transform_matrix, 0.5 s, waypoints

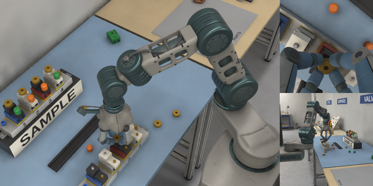R 438 227 107, 0 0 -100, -18 -98 0, 21, tips 0 -20 156, 20 0 156, 0 20 156, -20 0 156. Base. Camera -19 742 1149, 37 -52 -77, -82 -57 0
matrix: 0.983 -0.181 0.000 0.438 -0.181 -0.983 0.002 0.227 0.000 -0.002 -1.000 0.107; gripper: 0.021; thumb: 0.000 -0.020 0.156; index: 0.020 0.000 0.156; middle: 0.000 0.020 0.156; ring: -0.020 0.000 0.156
base: 0.000 0.000 0.000

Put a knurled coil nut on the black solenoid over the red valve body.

matrix: 0.983 -0.184 -0.002 0.438 -0.184 -0.983 -0.001 0.227 -0.002 0.001 -1.000 0.107; gripper: 0.031; thumb: 0.000 -0.026 0.157; index: 0.026 0.000 0.157; middle: 0.000 0.026 0.157; ring: -0.026 0.000 0.157
